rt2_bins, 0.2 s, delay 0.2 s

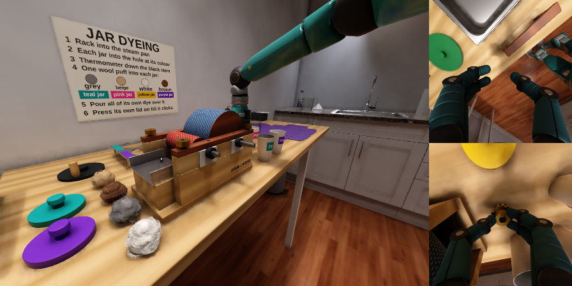R 495 -529 905, 0 -3 -100, -18 -98 3, 15, tips 0 -15 145, 12 17 146, -12 18 146. L 377 326 1061, 3 1 -100, -70 -71 -3, 33, tips 0 26 145, 12 -25 147, -12 -25 147. Base. Head -46 17. Camera 174 -67 1083, 67 -69 -30, -72 -70 0

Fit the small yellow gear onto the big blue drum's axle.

0 128 134 164 130 123 118 254 128 128 128 128 128 128 128 128 128 128 128 128 128 128 128 187 128 128 128 128 128 128 128 128 128 128 128 128 128 128
